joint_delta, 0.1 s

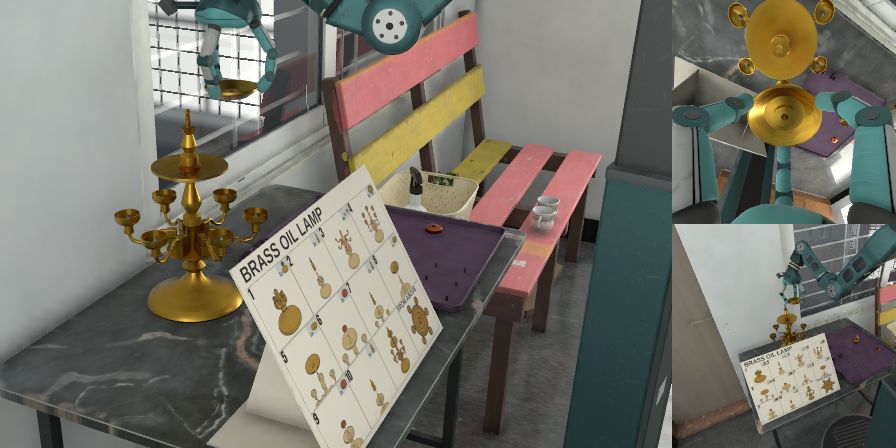R joints -20 36 91 42 -111 124, 501 225 381, -1 0 -100, 12 -99 0, 76, tips 0 -45 152, 40 23 152, -41 24 152. Torso joints 823. Base. Camera -355 1245 718, 49 -77 -40, -84 -55 3

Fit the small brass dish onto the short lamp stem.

R482528450469557525485t500535487i455476478m545474478 B500500500
